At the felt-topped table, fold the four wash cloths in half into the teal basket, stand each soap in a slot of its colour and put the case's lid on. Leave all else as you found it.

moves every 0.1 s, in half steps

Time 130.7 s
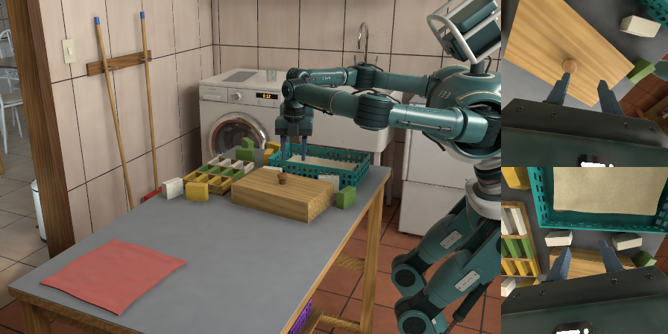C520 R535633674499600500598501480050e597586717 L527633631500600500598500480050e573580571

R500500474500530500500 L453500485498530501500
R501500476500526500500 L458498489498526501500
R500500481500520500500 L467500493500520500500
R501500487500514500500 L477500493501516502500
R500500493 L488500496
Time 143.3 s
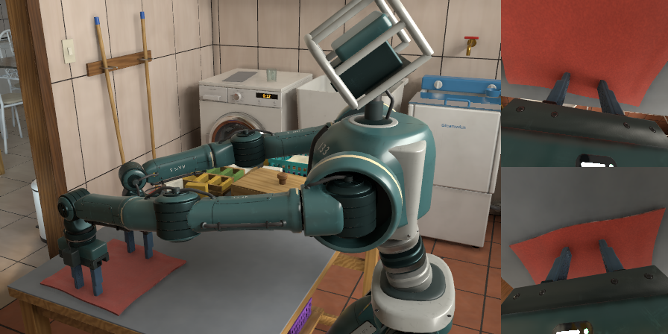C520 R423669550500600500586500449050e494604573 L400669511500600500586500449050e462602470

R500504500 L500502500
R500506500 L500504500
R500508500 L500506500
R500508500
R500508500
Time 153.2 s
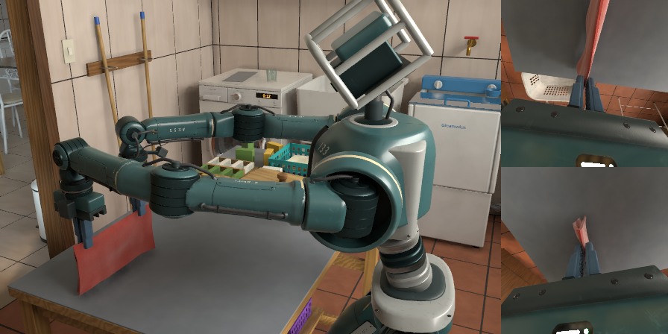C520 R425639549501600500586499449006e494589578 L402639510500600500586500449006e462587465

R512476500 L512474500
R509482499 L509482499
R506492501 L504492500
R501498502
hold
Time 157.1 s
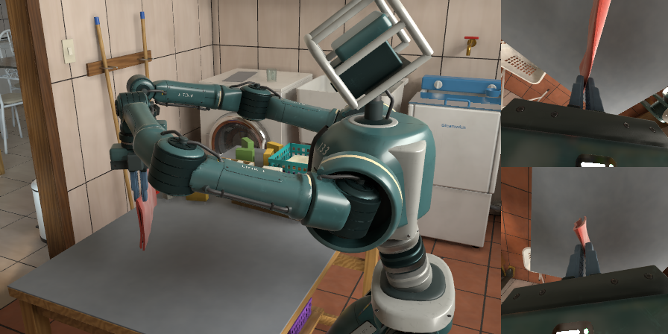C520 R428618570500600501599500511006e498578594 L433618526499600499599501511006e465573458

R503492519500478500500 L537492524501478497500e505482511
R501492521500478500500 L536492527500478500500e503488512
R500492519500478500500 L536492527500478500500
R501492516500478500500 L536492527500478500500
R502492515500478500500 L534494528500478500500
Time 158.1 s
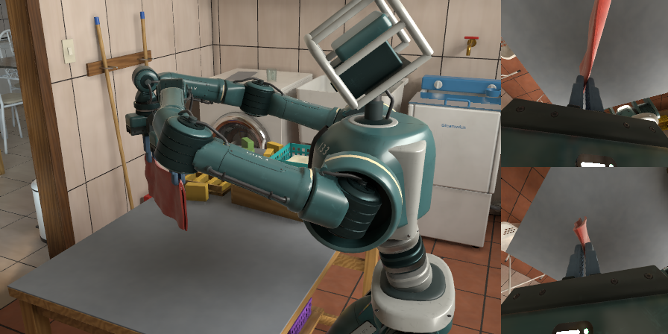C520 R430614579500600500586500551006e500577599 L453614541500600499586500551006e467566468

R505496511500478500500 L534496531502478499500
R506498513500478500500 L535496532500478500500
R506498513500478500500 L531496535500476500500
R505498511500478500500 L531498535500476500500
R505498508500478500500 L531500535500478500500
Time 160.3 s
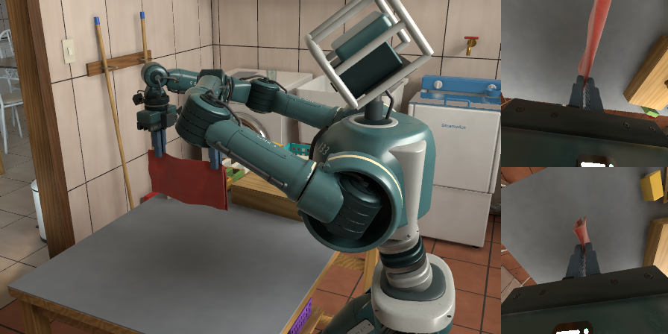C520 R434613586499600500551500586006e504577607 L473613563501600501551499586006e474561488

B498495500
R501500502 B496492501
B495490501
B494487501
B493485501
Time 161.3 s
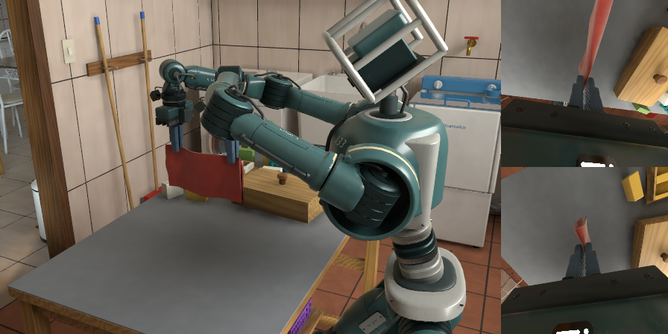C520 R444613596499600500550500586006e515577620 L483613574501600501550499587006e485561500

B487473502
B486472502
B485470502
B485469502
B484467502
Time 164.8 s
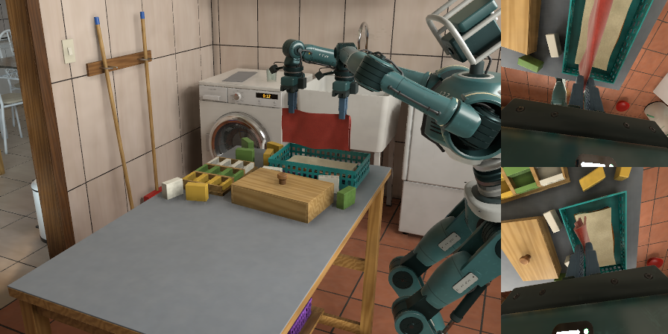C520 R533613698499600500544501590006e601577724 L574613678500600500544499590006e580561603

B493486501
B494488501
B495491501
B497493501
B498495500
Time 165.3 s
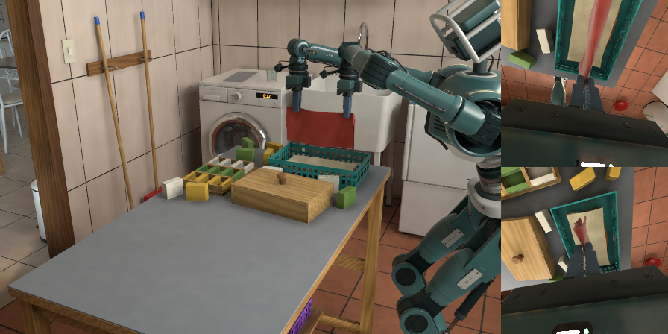C520 R537613702499600500544501590006e605577729 L578613683500600500544499590006e584561608

hold
hold
hold
hold
hold
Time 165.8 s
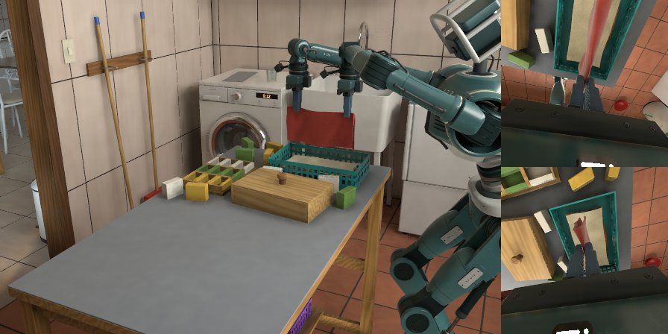C520 R537613703499600500544500590006e605577730 L578613683500600501544499590006e584561608

hold
hold
hold
hold
hold
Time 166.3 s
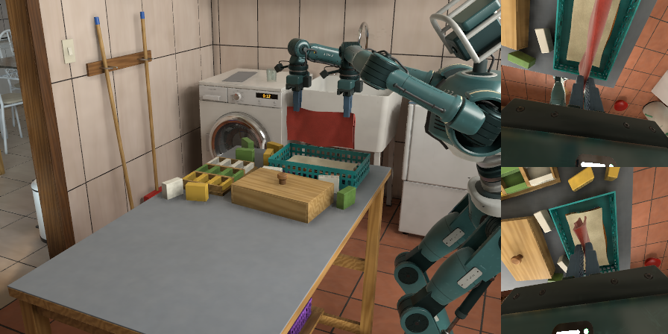C520 R537613703499600500544500590006e605577730 L578613683500600501544499590006e584561608

hold
hold
hold
hold
hold
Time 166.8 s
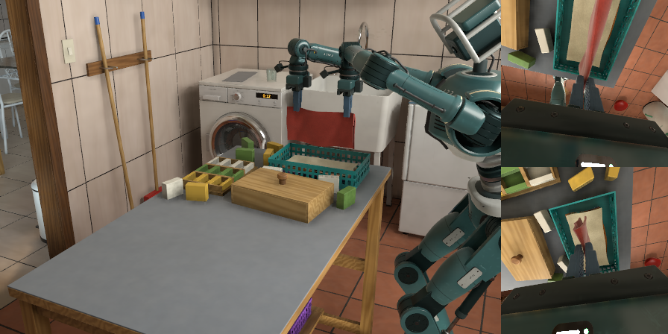C520 R537613703499600500544500590006e605577730 L578613683500600501544499590006e584561608

hold
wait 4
R502502506 L503502505
R506506513 L506506513
R508512521 L509512518
R509516525 L511516521
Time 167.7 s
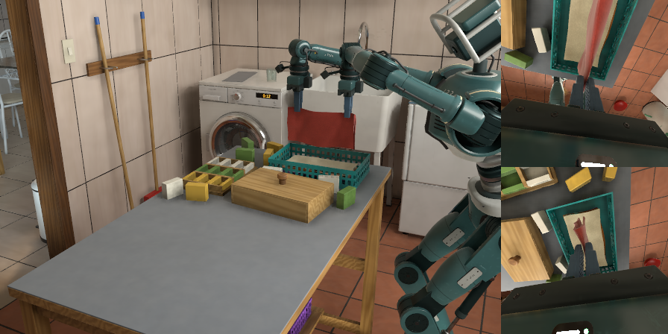C520 R539614705499600500544500590006e606578733 L579614686500600501544499590006e585562611

R512520526 L512520526
R513522527 L513522527
R512524530501500497500 L513524527
R511524529 L512524526498502501500
R511526524 L512526523
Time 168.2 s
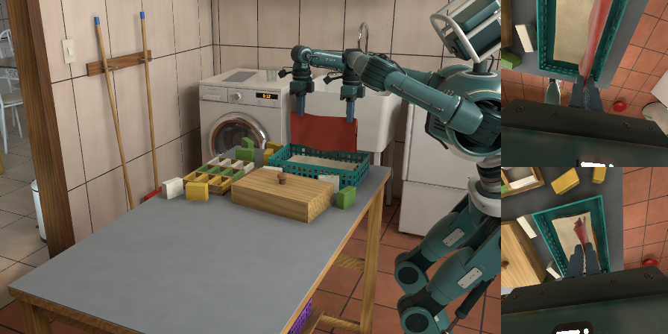C520 R542620713500600500544500590006e610581740 L582620693500600500544500590006e586565618

R509528522 L512528523500500500500
R510528520 L510528520
R508526516 L507526515
R505522511 L506522510
R503516508 L505516508
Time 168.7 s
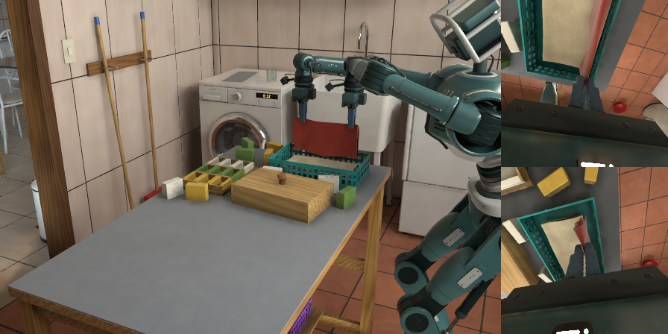C520 R544627718500600500544500590006e613585745 L585627697500600500544500590006e587569623

hold
R501502502 L501502502
hold
hold
hold
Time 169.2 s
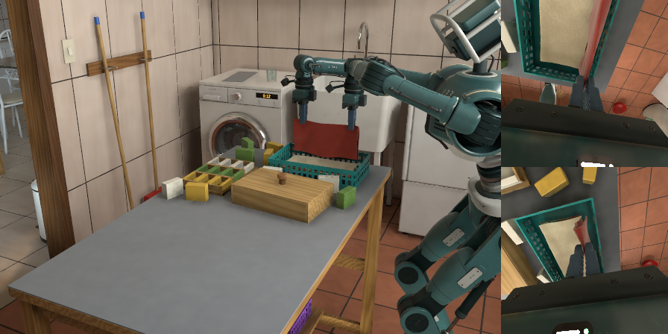C520 R545629718500600500544500590006e613586746 L585629698500600500544500590006e587569623

hold
hold
hold
hold
hold
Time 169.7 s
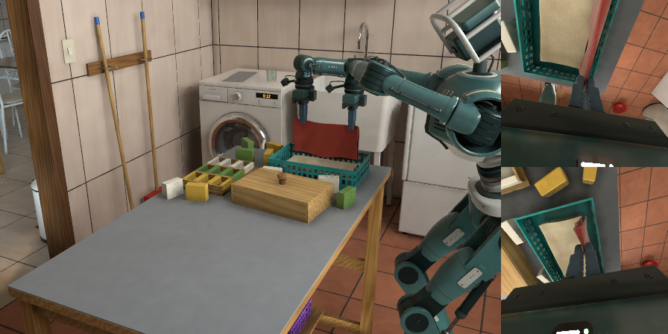C520 R545629718501600500544500590006e613586746 L585629698500600500544500590006e587569623

hold
R500504500 L500504500
R500510500 L500510500
R497518499 L501518497
R498522497499500503500 L501522497
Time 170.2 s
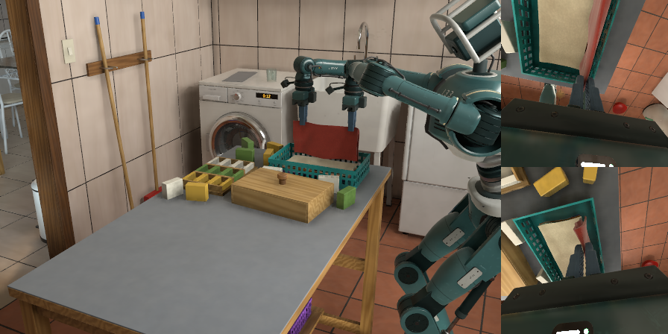C520 R545630718500600500544500590006e613587746 L585630698500600500544500590006e587570623

R497522495 L498522497
R497520495 L497520495502500499500
R494518490502500499500 L495518489
R493516485503500498500 L495516484502500499500
R491514482 L493514481503500498500
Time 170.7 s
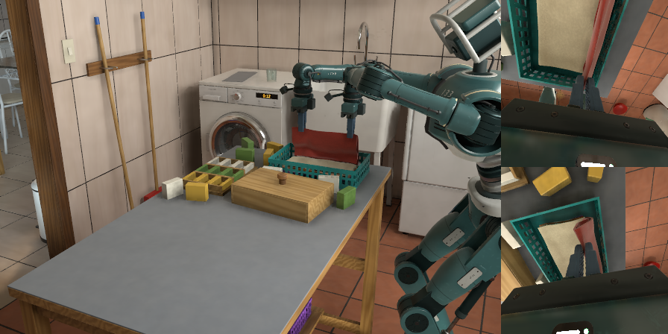C520 R543636716500600501544499590006e612589745 L584636696500600501544499590006e585572621

R490512480503500501500 L491512478503500498500
R489512479504500500500 L488512477503500498500
R489512479504500500500 L489512479503500498500
R489514479505500497500 L492514479503500498500
R490514480505500497500 L493514481505500497500
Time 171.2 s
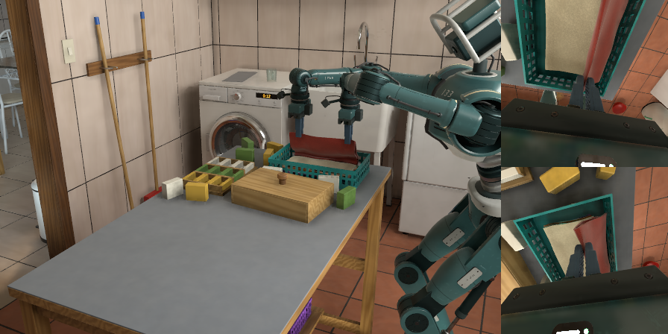C520 R541639711501600504544496590006e608590738 L581639690502600504544496589006e581574613

R491514482506500498500 L493514481505500497500
R492514484506500498500 L493514481506500498500
R491514482506500498500 L492514484506500498500
R491514482506500498500 L491514482507500496500
R492514484506500498500 L493516481507500496500
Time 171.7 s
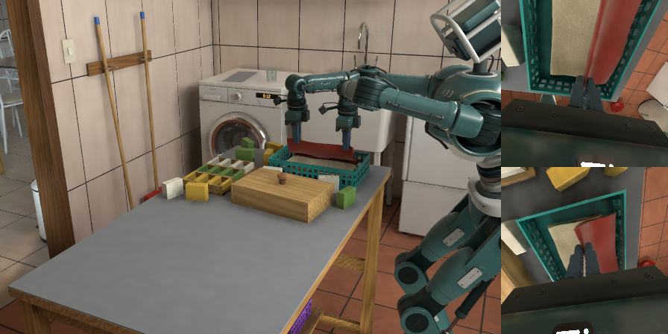C520 R538644705504599510544489589006e604591731 L579644685505599510544489589006e578577605

R492516484508500497500 L493516481505500497500
R492516484508500497500 L492516484505500497500
R492516484508500497500 L492516484507500496500
R492516484507500496500 L492516484507500496500
R491516482507500496500 L492516484507500496500
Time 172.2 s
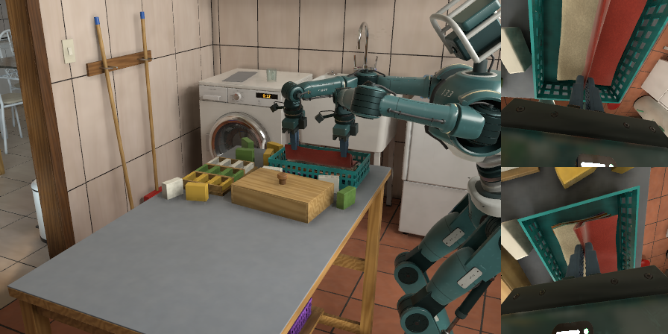C520 R536648700508598516544482588006e600593722 L576648680508598516544482588006e576580598

R490518485506500498500 L493518485508500497500
R491518486506500498500 L493518485508500497500
R493518485506500498500 L493518485505500497500
R493518485506500498500 L495518484505500497500
R491520486506500498500 L493520485505500497500
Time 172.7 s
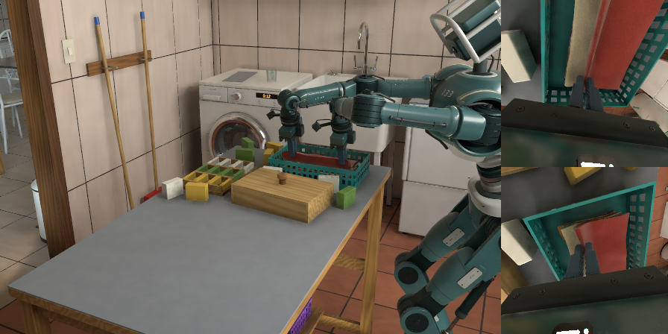C520 R534653696510597522543476587006e598596711 L574653676511597522543475587006e574585591

R493520488505500497500 L494520487505500497500
R495518489503500498500 L495518489
R496516490504500500500 L496516490503500498500
R496512493504500500500 L497514492
R496508493 L497510492502500499500
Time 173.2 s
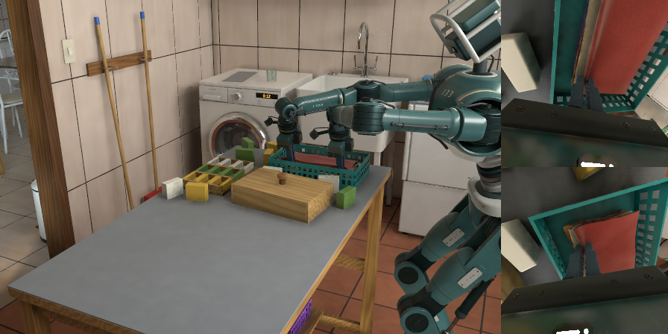C520 R532658693512596526543472586006e597599701 L573658673513596526543471586006e574589587

R498504497 L498506497502500499500
R500502500
hold
hold
R500500500500500500518 L500500500500500500518
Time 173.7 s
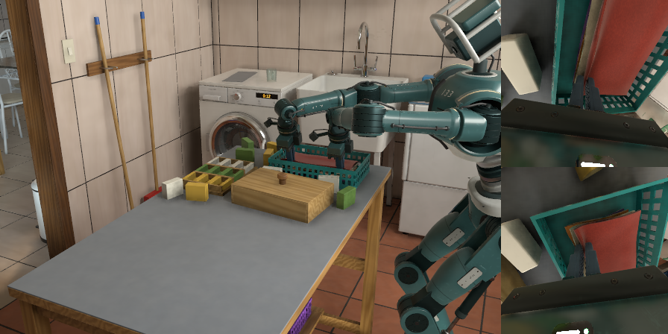C520 R532659693512596526543471586006e597599699 L573659673513596526542470586006e574589586

hold
hold
hold
hold
hold
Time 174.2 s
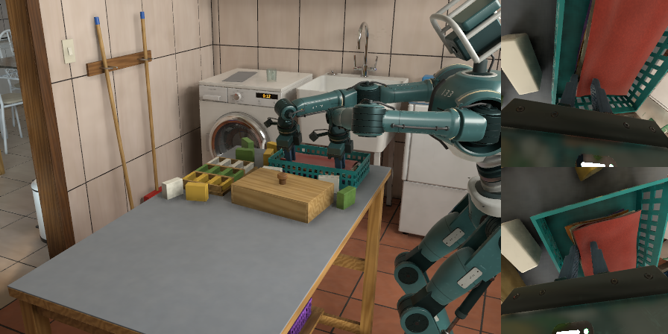C520 R532659693512596526543471586024e597599699 L573659673513596526542470586024e574589586

hold
hold
R499494498497500502500 L499492498497500502500
R497484495492500503500 L497482495492500505503
R497474495489498505503 L497472495486500509503
R497466492485498507505 L497466495484500508500
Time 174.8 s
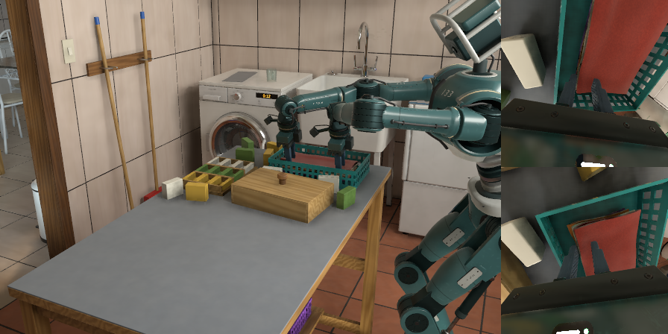C520 R532656692511597522543475587024e597597704 L572656672511597522543475587027e574585588

R499458498481500507500 L499456498482500509500
R501452502479500508500 L501452502482500509503
R502458503484500508500 L501458502484504508500
R502468503487498506500 L501470502485512507500
R502478503492496503500 L500480496492520505500
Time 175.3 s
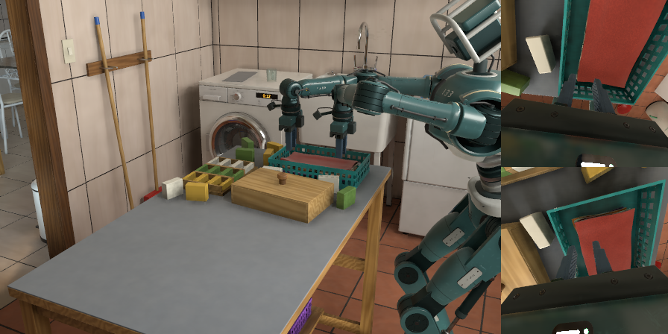C520 R532645692503600507544492590029e599592719 L572645672503600507547493588030e576576595

R505484504496496500503 L500486488497526502500
R504486502497496499500 L501490483500530500500
R504488502498496501500 L499490479498532501503e501492483
R504490502498496501500 L497492473498530501500e502490480
R506490501 L498492471498530501500
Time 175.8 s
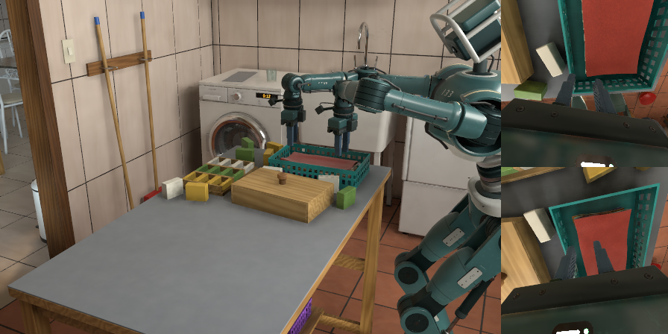C520 R533640693501600503540497592032e601590722 L572641667502600503570497571033e576574592

R506492501498496501500 L499494468498530501500
R506492498498496501500 L497494466498532501500
R504494500497496499500 L496494464498530501500
R506494501497496499503 L498496463498530501503
R507494500498496501500 L499498465499530503500
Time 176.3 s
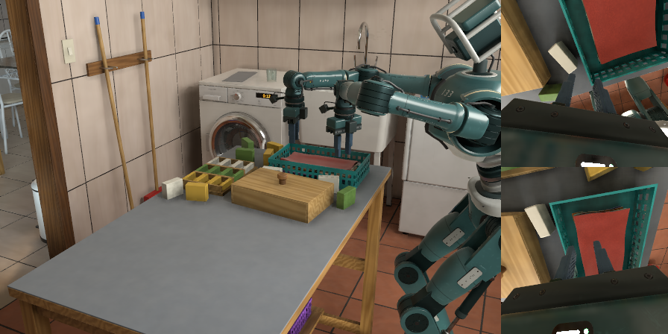C520 R534638693501600502537498593032e601589725 L571639659501600501586498550033e577574583

R506494498498496501500 L497498466499530503503
R504494500498496501500 L497498466498530501500
R504494502500496500500 L499498468498530501500
R506494501500496500500 L498500471500532500500
R506494501500496500500 L499500472500532500500
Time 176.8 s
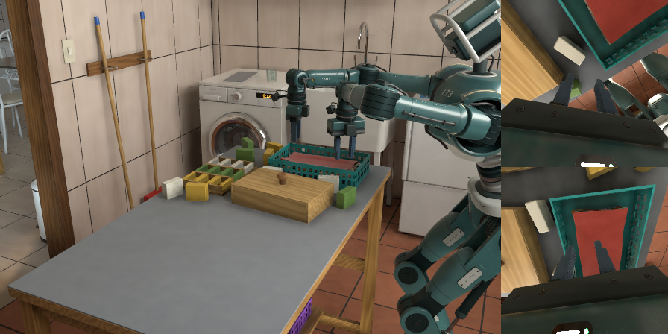C520 R536637693500600501533499594035e602589727 L571639649500600501598500520037e577575574

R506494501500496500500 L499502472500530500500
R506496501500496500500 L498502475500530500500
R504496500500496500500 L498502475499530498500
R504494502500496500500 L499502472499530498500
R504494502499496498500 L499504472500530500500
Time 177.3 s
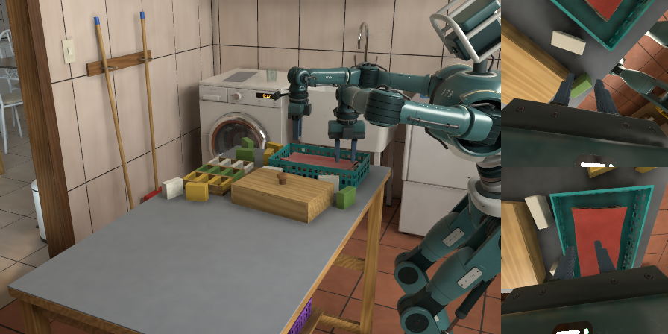C520 R537635694500600501529499596035e603588729 L570640641501600501600500491037e579577567

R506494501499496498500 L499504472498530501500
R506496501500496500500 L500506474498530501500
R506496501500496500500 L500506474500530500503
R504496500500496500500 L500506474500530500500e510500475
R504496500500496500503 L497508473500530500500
